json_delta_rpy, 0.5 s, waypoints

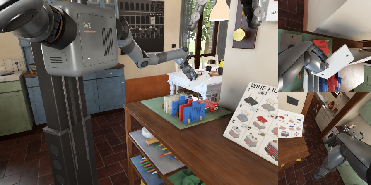R 554 -145 521, 0 0 -100, 100 0 0, 96, tips 17 -13 122, 29 106 123, 6 107 125, -18 107 121. L 401 640 211, 37 -88 -30, -48 -46 75, 0, tips 17 -39 123, 24 -54 125, 6 -53 123, -13 -52 120. Base. Camera 569 -582 499, -42 86 -30, 90 43 -3

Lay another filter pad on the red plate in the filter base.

{"left": {"position": {"x": 28.3, "y": -0.5, "z": -31.5}, "rotation": {"roll": -17.3, "pitch": 19.2, "yaw": 23.8}, "thumb": {"thumb_x": 5.7, "thumb_y": -34.3, "thumb_z": -17.8}, "index": {"index_x": -2.0, "index_y": 21.3, "index_z": -11.0}, "middle": {"middle_x": 0.0, "middle_y": 6.8, "middle_z": -3.0}, "ring": {"ring_x": 0.0, "ring_y": 5.3, "ring_z": -2.5}}}
